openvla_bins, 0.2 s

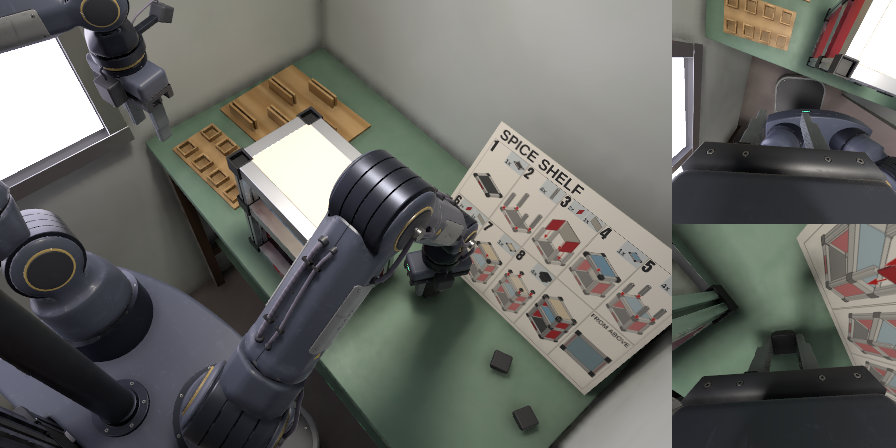R 185 124 1034, 0 53 85, 98 -18 11, 33. L -287 -155 808, 0 53 85, 81 50 -31, 48. Base. Camera 1746, 0 -53 -85

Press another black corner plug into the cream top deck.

128 128 128 128 128 128 52 128 128 128 128 128 128 112 128 128 128
